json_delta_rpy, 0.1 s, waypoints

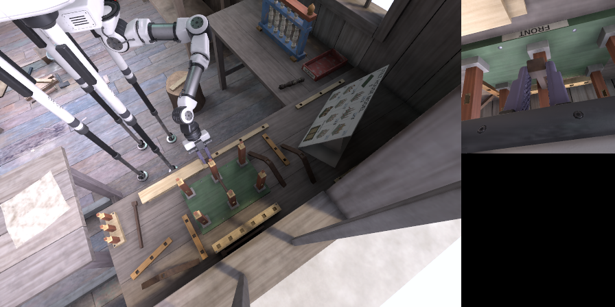R 505 -527 111, 20 -51 -84, 93 36 1, 21. Base. Camera 586 -932 956, 3 43 -90, 98 -19 -6

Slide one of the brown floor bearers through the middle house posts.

{"arm": {"position": {"x": 0.1, "y": 0.1, "z": -0.1}, "grip": 0.00}, "base": {"forward": 0.2, "left": -0.4, "turn_left": 0.0}}
